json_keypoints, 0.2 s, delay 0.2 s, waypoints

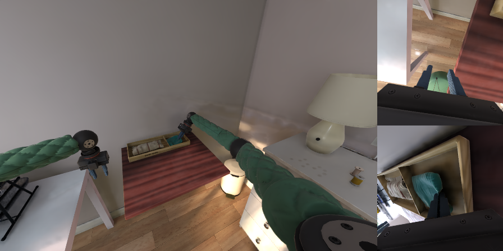R 1005 -385 32, 1 57 -82, -1 -82 -57, 2. L 753 147 121, 0 1 -100, -3 -100 -1, 38. Base. Camera 148 -42 650, 79 -39 -48, -45 -89 0
{"right": {"points": [1003.5, -452.6, 130.5, 1004.8, -375.3, 38.0, 1004.6, -393.8, 25.3]}, "left": {"points": [753.1, 146.2, 240.9, 752.1, 117.9, 120.8, 754.0, 176.0, 121.1]}, "base": [0.0, 0.0, 0.000]}

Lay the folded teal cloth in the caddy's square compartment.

{"right": {"points": [1003.5, -468.2, 125.0, 1004.7, -388.3, 35.0, 1004.4, -404.3, 23.0]}, "left": {"points": [752.3, 146.9, 240.8, 752.2, 118.5, 120.7, 753.9, 176.6, 121.0]}, "base": [0.0, 0.0, 0.001]}
